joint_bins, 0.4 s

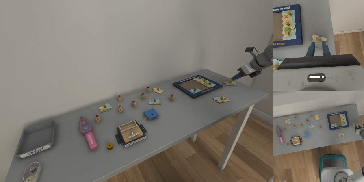R joints 26 34 115 -93 -19 -115, 619 -197 52, 58 7 -81, 12 -99 0, 24. Torso joints 425. Camera 84 527 465, 83 -19 -53, -28 -96 -9

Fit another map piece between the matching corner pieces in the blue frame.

124 142 119 147 130 112 55 128
